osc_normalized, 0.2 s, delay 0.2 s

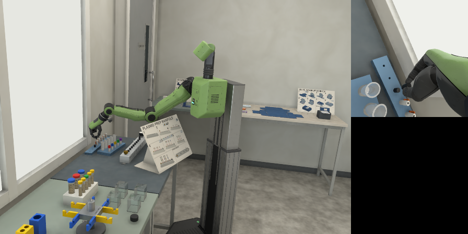R 669 -386 105, -14 -28 -95, 98 -14 -10, 2, tips 15 34 124, 17 57 125, 7 44 63, -10 42 56. Base. Camera 1048 1674 803, -41 -87 -25, -91 41 6

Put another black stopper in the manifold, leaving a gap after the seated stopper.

[-0.145, -0.094, 0.216, -0.075, 0.004, -0.033, 1.00, 0.000, 0.000, 0.000, 0.000, 0.000, 0.000, 0.000, 0.000, 0.000, 0.000, 0.000, 0.000, 0.000, 0.000, 0.000]
